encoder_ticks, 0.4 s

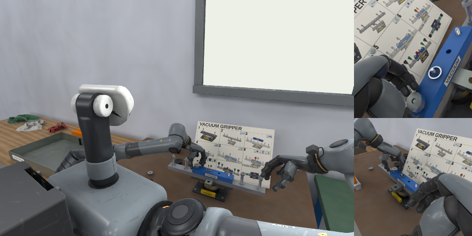R joints 101 107 -109 96 -23 72 143, 463 -300 246, -38 44 -81, 77 64 0, 47, tips 17 15 124, 26 78 125, 6 79 124, -13 40 67. L joints 53 47 -46 118 46 -82 49, 578 52 123, 1 0 -100, -93 35 -1, 43, tips 15 -17 123, 26 -76 124, 6 -76 125, -13 -40 67. Torso joints 588. Base. Camera -158 -370 648, 76 56 -31, 59 -81 -1
3195,3266,807,3135,1784,2871,3672,47,17,15,124,26,78,125,6,79,124,-13,40,67,2646,2587,1520,3393,2575,1119,2606,43,15,-17,123,26,-76,124,6,-76,125,-13,-40,67,588,0,0,2048

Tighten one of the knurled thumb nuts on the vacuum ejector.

3195,3266,807,3135,1784,2870,3672,47,17,15,124,27,78,125,6,78,125,-13,40,67,2697,2462,1450,3343,2401,826,3038,43,16,-17,123,26,-76,124,6,-76,125,-13,-40,66,588,0,0,2048
